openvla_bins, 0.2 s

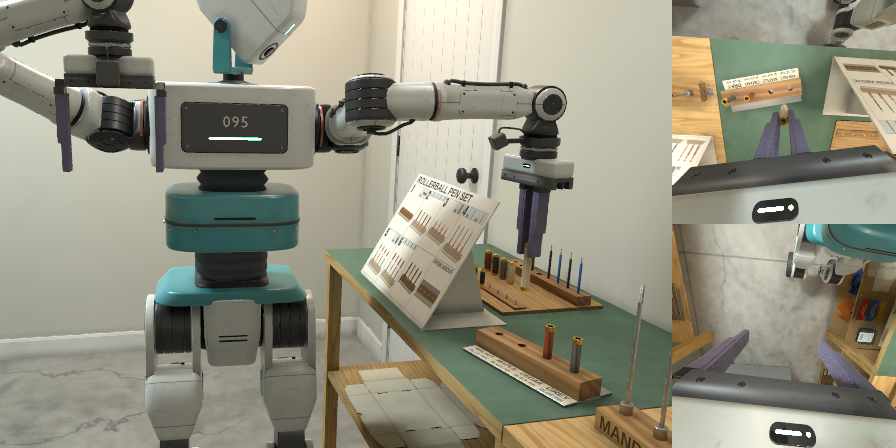R -351 -95 1042, -3 98 21, 98 -1 20, 128. L 349 45 1190, -3 98 22, -45 -21 87, 15. Base. Camera 486, 3 -98 -21

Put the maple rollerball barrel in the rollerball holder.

128 128 128 128 128 128 255 121 143 107 128 126 128 1 128 128 128
